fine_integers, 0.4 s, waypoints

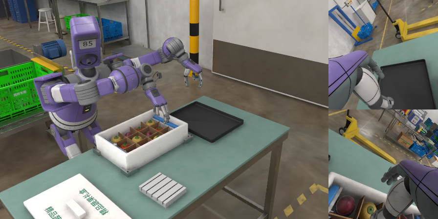R 519 118 170, 1 1 -100, 98 -18 1, 74, tips 15 5 124, 24 92 125, 6 95 125, -10 40 66. L 478 390 233, 0 0 -100, -87 -49 0, 31, tips 15 -15 124, 15 -79 125, 6 -43 74, -10 -40 66. Base. Camera 1539 -776 905, -66 59 -46, 68 73 -4
51865,11768,16975,-24150,-20078,-164,7374,1490,469,12444,2368,9213,12541,597,9473,12524,-1001,4028,6603,47794,38961,23311,27050,-15903,-21,3060,1469,-1534,12437,1541,-7851,12538,632,-4336,7414,-995,-4043,6600,0,0,0

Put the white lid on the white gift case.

53900,2223,15753,-26480,-16846,-23,5023,1485,1537,12445,2367,8014,12519,594,8102,12529,-999,4027,6613,47798,38958,23311,27056,-15901,-29,3060,1496,-1527,12362,1537,-7846,12540,633,-4338,7425,-993,-4043,6610,0,1,0
